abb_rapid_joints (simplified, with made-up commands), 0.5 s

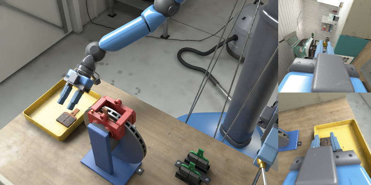R joints 8 23 50 56 -32 -70, 717 -202 871, 77 34 -53, 41 -91 1, 37. L joints 30 -9 134 14 -36 -101, 514 431 1227, 93 37 0, 0 0 -100, 14. Torso joints 775. Base. Camera 860 550 1727, -35 -57 -74, -85 52 0
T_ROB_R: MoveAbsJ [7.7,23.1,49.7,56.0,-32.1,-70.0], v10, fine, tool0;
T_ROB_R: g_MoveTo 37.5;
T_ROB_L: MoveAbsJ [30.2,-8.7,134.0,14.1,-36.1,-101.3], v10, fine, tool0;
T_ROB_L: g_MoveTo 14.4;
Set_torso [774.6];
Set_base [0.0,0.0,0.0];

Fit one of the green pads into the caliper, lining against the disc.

T_ROB_R: MoveAbsJ [7.9,20.5,57.1,49.5,-35.6,-62.5], v60, fine, tool0;
T_ROB_R: g_MoveTo 37.4;
T_ROB_L: MoveAbsJ [30.3,-8.8,134.1,14.2,-36.1,-101.4], v10, fine, tool0;
T_ROB_L: g_MoveTo 0.2;
Set_base [0.1,0.0,0.0];
